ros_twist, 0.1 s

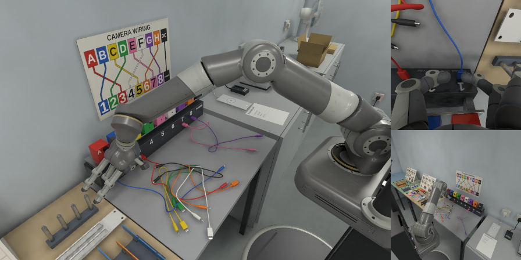R 614 540 912, 25 15 -96, -25 96 9, 20, tips 0 -23 158, 30 125 157, 0 21 160, -30 125 157. Base. Camera 1 725 1558, 59 -54 -60, -67 -75 1

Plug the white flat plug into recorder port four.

twist: {linear: {x: -0.006, y: -0.037, z: 0.010}, angular: {x: 0.04, y: 0.03, z: 0.13}}
gripper: {position: 0.020}
thumb: {thumb_x: 0.000, thumb_y: 0.000, thumb_z: 0.000}
index: {index_x: 0.000, index_y: 0.000, index_z: 0.000}
middle: {middle_x: 0.000, middle_y: 0.000, middle_z: 0.000}
ring: {ring_x: 0.000, ring_y: 0.000, ring_z: 0.000}
cmd_vel: {linear: {x: 0.000, y: 0.000}, angular: {z: 0.00}}
